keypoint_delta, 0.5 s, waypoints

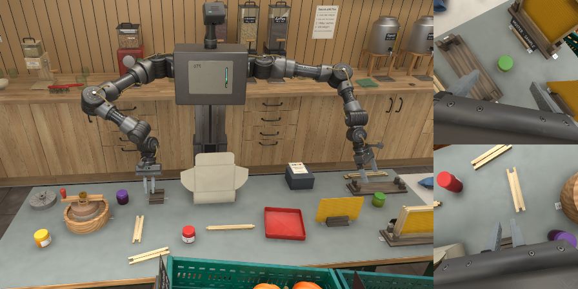R -289 923 1136, 3 91 -41, -100 0 -8, 20. L 747 905 1248, 39 84 -36, -68 0 -73, 110. Base. Camera 1910, 1 51 86, 100 -1 0

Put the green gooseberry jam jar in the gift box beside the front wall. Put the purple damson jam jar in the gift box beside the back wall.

R451514528543497483429497502 L531537470519501521481501479 B500500500
